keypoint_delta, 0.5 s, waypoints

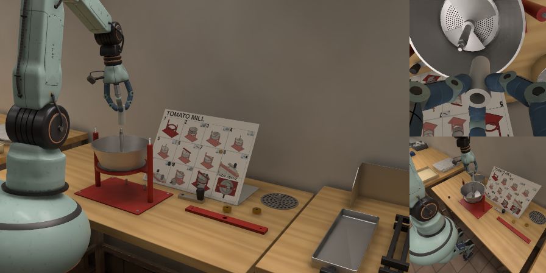R -286 297 1396, 12 99 5, -19 -3 98, 18, tips 0 -15 146, 14 9 146, -17 9 146. Base. Camera 616, 1 27 96, 100 -3 0

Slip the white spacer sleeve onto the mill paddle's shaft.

R505492469500499510498502480t500520489i475487484m527485482 B500500500
